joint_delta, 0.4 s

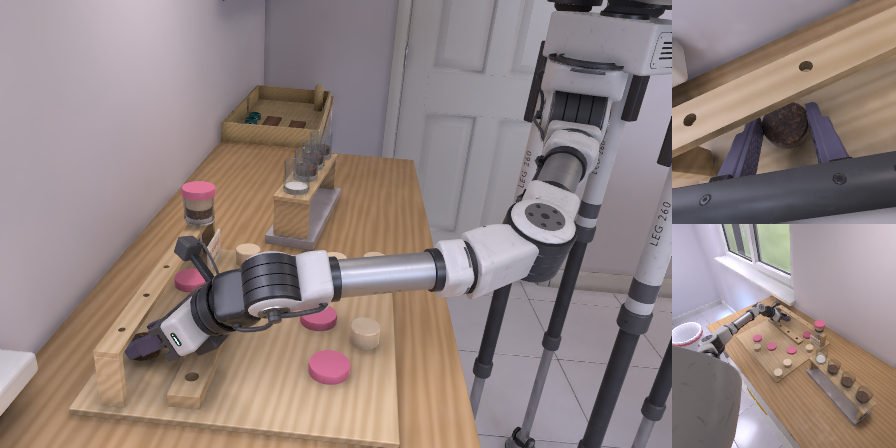R joints -38 73 82 57 71 45 48, 1001 -42 42, 51 -63 -59, -77 -63 0, 42. Torso joints 677. Base. Camera 1143 601 515, -51 -75 -42, -84 53 7

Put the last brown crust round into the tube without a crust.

R422545528615521521412494 B500500500
